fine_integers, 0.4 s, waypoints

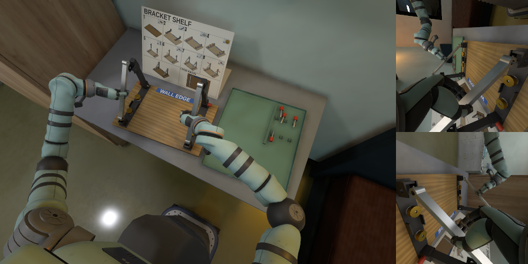R 562 134 149, 69 13 -71, -16 99 3, 15, tips 14 26 104, 18 53 105, 4 53 105. L 530 447 151, 68 4 -74, -7 100 -1, 15, tips 13 -25 104, 18 -53 105, 4 -53 105. Base. Camera 278 -73 833, 31 22 -92, 46 -89 -5
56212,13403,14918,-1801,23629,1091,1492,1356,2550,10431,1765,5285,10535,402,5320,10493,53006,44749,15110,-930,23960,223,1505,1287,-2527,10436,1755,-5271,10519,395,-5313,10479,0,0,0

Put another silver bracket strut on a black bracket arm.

56213,13294,14406,-1799,23625,1092,30,1387,3856,10029,1756,4394,10245,331,4873,10324,52905,44827,14499,-930,23958,221,53,1377,-3846,10028,1693,-4460,10203,414,-4845,10257,-21,1,0
